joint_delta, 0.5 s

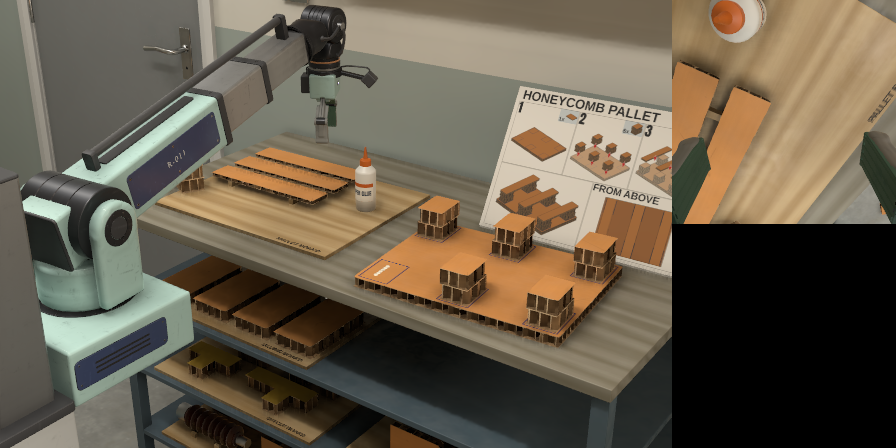R joints -6 103 114 114 0 -103 65, 718 64 188, 0 0 -100, -86 -50 0, 96. Torso joints 622. Camera -731 -1151 843, 70 58 -41, 63 -78 -2

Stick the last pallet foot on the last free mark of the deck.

R376486500500504511500501
